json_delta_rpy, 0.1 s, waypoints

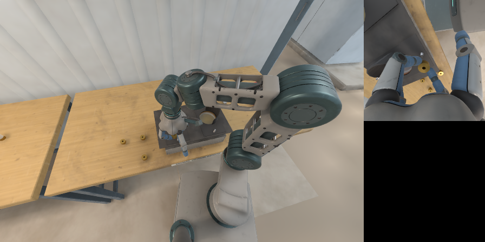R 285 241 169, 1 0 -100, -60 80 0, 24, tips 0 -22 157, 99 0 155, 0 22 157, -108 0 151. Base. Head 7 55. Camera 11 171 686, 56 7 -82, 13 -99 0

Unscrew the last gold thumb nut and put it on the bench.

{"arm": {"position": {"x": -26.9, "y": 62.6, "z": 5.6}, "rotation": {"roll": -0.2, "pitch": 0.0, "yaw": -0.4}, "grip": 0.06, "thumb": {"thumb_x": 0.0, "thumb_y": 10.3, "thumb_z": -4.5}, "index": {"index_x": -1.4, "index_y": 0.0, "index_z": 0.6}, "middle": {"middle_x": 0.0, "middle_y": -16.2, "middle_z": -7.7}, "ring": {"ring_x": 2.2, "ring_y": 0.0, "ring_z": 0.7}}, "base": {"forward": -0.1, "left": 0.0, "turn_left": 0.0}, "head": {"pan": -0.1, "tilt": -0.1}}
